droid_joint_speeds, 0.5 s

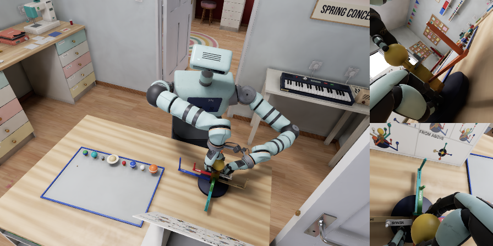R joints 136 37 -102 72 157 -102 151, 562 8 151, -25 52 -82, 36 -73 -58, 42, tips 8 10 104, 21 62 105, 6 65 105. L joints 59 60 -41 113 99 -34 -10, 536 59 28, 22 -51 -83, -32 77 -55, 0, tips 13 -40 100, 22 -41 105, 4 -40 103. Torso joints 133. Base. Camera 1120 -212 888, -74 9 -67, 6 100 7

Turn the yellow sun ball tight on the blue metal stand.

[0.00, 0.02, 0.01, 0.03, 0.00, 0.00, -0.01, 0.48, -0.017, -0.061, 0.012, 0.004, 0.024, 0.005, 0.002, 0.033, 0.008, 0.00, 0.00, 0.00, 0.00, 0.00, 0.00, 0.00, 1.00, -0.001, 0.002, 0.000, 0.000, 0.000, 0.000, 0.000, 0.000, 0.000, 0.000, 0.000, 0.000, 0.000]
